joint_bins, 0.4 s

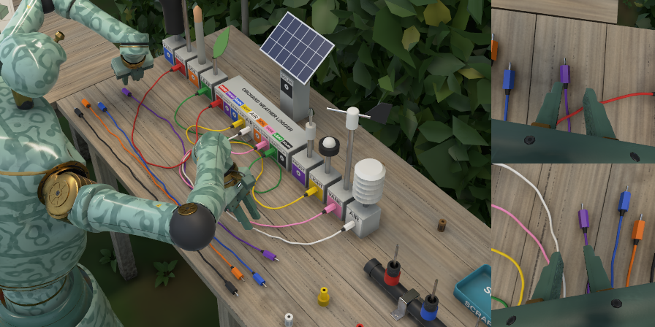R joints 140 66 -131 127 -143 112 -92, 459 -393 919, 19 -43 -88, -92 -40 0, 27. L joints 126 38 -117 111 -132 119 -70, 501 266 917, 7 46 -89, 99 -13 1, 27. Torso joints 218. Base. Camera -197 -1362 2279, 39 59 -71, 81 -58 -3

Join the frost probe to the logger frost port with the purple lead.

129 147 128 127 115 141 116 63 126 127 129 127 131 135 141 63 129 128 128 128
